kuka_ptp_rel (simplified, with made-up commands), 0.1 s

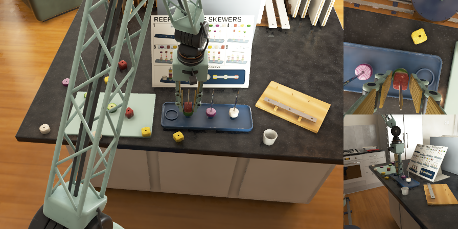R joints 21 33 120 0 27 -24, 634 -235 73, 0 0 -100, -4 100 0, 42. Torso joints 163. Camera -220 -251 1018, 65 6 -76, 9 -100 -1

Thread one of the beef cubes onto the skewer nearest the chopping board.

GRIP(51.4)
